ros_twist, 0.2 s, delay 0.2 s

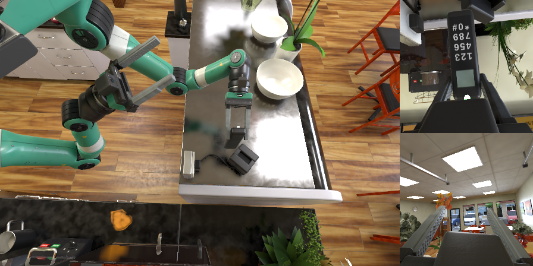R 267 179 1688, 53 73 44, 84 -52 -16, 80. L 468 250 1430, 51 -77 -37, 84 55 0, 48. Base. Camera 482 -4 1967, -20 33 -92, 82 58 3

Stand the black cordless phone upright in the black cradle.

right_twist: {linear: {x: 0.000, y: 0.000, z: 0.000}, angular: {x: 0.00, y: 0.00, z: 0.00}}
right_gripper: {position: 0.080}
left_twist: {linear: {x: 0.000, y: 0.000, z: 0.000}, angular: {x: 0.00, y: 0.00, z: 0.00}}
left_gripper: {position: 0.038}
cmd_vel: {linear: {x: -0.036, y: 0.124}, angular: {z: -0.24}}
